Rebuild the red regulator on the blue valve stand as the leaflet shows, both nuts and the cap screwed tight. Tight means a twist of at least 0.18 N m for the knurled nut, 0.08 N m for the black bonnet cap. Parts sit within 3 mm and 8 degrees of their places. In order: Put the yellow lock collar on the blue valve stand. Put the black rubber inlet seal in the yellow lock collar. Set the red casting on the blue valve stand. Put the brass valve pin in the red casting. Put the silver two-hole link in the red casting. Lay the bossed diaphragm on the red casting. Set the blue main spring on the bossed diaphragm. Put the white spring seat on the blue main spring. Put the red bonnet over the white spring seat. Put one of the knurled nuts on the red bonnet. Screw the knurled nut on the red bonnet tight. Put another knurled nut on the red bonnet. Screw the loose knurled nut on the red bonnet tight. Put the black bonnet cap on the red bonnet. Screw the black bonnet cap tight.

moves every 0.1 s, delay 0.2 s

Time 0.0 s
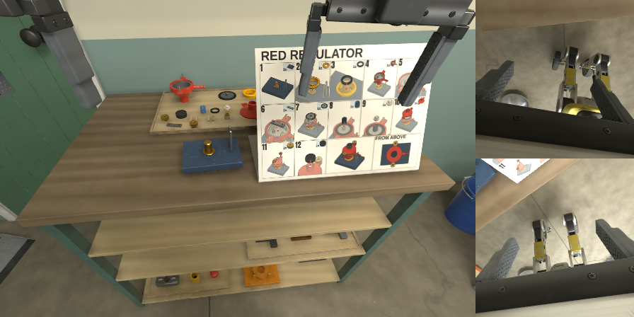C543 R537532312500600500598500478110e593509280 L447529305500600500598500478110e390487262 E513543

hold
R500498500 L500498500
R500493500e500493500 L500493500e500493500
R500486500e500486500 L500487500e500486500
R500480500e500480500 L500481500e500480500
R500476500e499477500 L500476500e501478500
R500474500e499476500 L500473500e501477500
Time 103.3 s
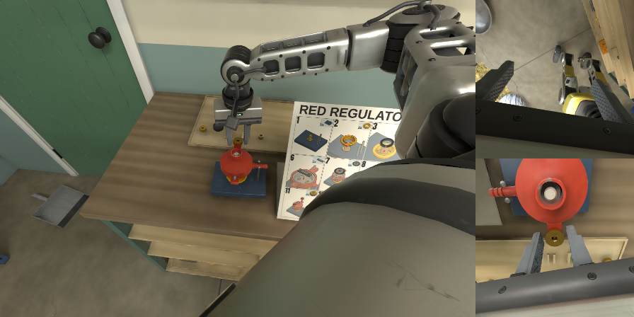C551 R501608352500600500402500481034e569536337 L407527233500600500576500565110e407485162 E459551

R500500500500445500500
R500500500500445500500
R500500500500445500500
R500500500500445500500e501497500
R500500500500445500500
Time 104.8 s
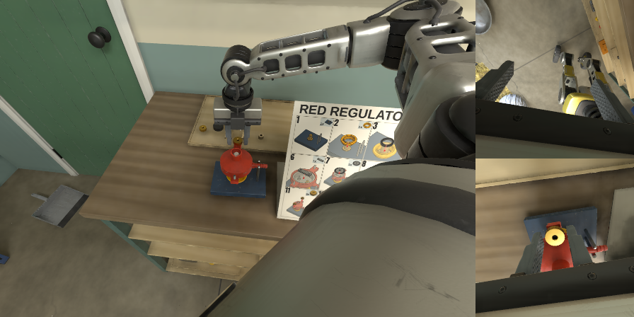C551 R501608352500600500598500519034e569534337 L407526233500600500576500565110e407484162 E459551

R500500500500453500500
R500500500500463500500
R501501500500479499500
R500500501500492500500
hold
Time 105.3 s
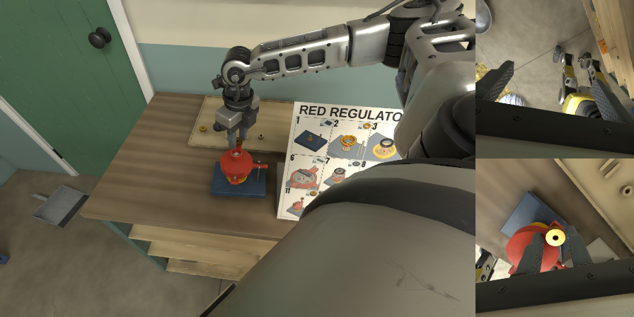C551 R501609352500600500561500579034e569533337 L407527233500600500576500565110e407485162 E459551

hold
R500500500500500500466
hold
R500500499
hold
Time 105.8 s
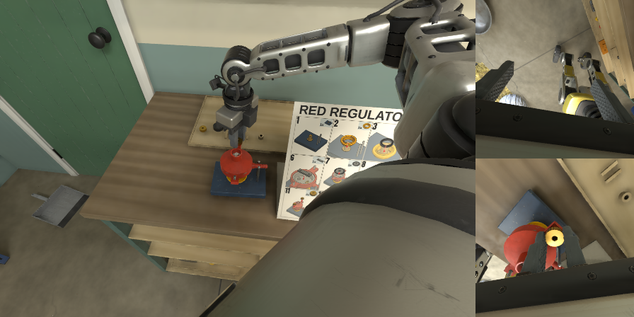C551 R501609352499600500558500581024e569533337 L407527233500600500576500565110e407485162 E459551

R500500499500501500500
R500500500500510500500
R500500500500523500500
R500500500500537500500
R500500500500548500500
R500500500499553500500
R500500500499555500500
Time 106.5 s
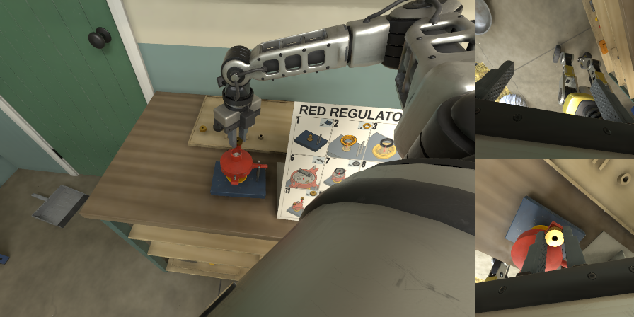C551 R501609352500600500581500559024e569534337 L407527233500600500576500565110e407485162 E459551

R500500499500555500500e501498500
R500500499500555500500
R500500500500555500500
R500500500500555500500
R500500500500555500500
